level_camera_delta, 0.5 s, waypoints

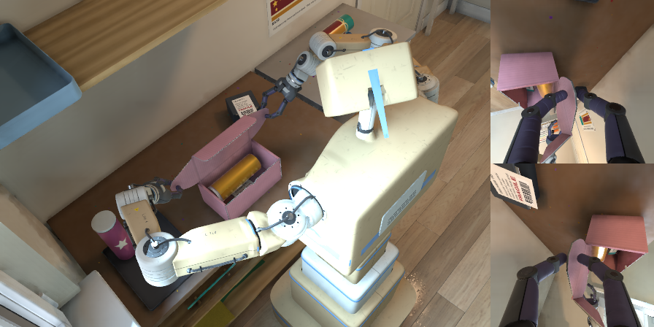R -50 1057 1054, -68 71 -17, 49 27 -83, 15, tips 0 -16 146, 0 15 147. L -360 1057 753, 19 71 68, -81 -27 51, 13, tips 0 15 146, 0 -15 147. Base. Camera 1259, -9 79 61, 99 12 0

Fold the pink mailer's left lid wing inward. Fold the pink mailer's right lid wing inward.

R497503497500500500485t500508500i500490500 L503503503500500500487t500494500i500511500 B500500500
